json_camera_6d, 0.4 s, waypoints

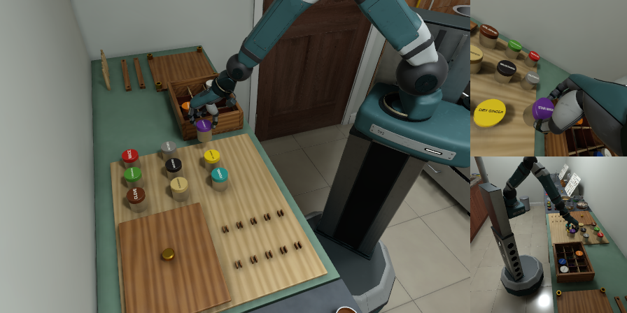R -103 -106 1023, -1 72 70, -98 -13 12, 30, tips 15 15 124, 15 77 125, 6 44 68. Base. Camera 767, 1 -72 -70
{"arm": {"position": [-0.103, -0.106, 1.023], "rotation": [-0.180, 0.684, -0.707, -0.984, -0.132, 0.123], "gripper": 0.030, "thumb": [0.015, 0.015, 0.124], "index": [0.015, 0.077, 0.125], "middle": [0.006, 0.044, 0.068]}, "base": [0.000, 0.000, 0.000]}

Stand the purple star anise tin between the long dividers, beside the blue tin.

{"arm": {"position": [-0.112, -0.177, 1.045], "rotation": [-0.280, 0.667, -0.690, -0.960, -0.199, 0.197], "gripper": 0.015, "thumb": [0.015, 0.021, 0.123], "index": [0.015, 0.071, 0.125], "middle": [0.006, 0.044, 0.066]}, "base": [0.000, 0.000, 0.000]}
